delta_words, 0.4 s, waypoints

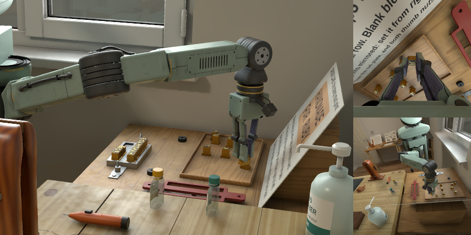R 188 519 1348, 0 100 0, -82 0 -57, 18. Base. Camera 585, 1 31 95, 100 -4 0

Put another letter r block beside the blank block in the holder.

R left 54 up 22 away 19 ccw 23 close 4 B500500500
